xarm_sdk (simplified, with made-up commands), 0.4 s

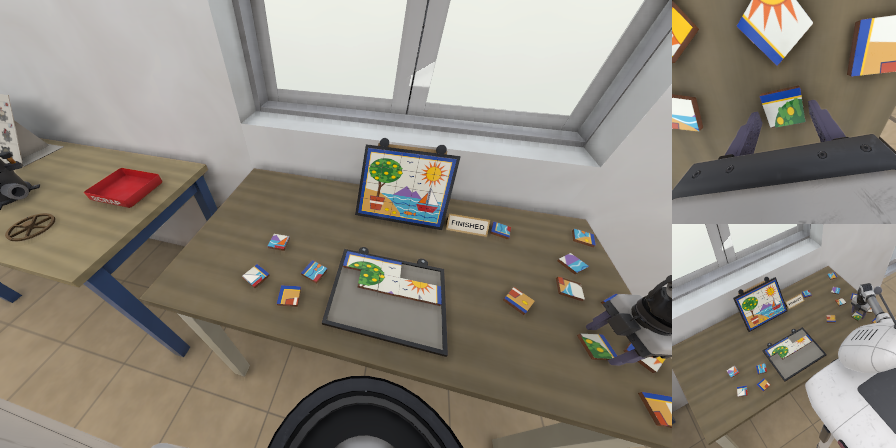R 618 -515 30, 0 0 -100, -98 -22 0, 66. Base. Camera 248 21 634, 68 18 -71, 26 -97 0
arm.set_servo_cartesian([617.5, -514.8, 30.1, -180.0, 0.1, -77.3])
arm.set_gripper_position(509)
base.move(0.0, 0.0, 0.0)

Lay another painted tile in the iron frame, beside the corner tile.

arm.set_servo_cartesian([617.5, -514.6, 20.4, -179.9, 0.1, -77.8])
base.move(-0.2, -0.2, 0.0)
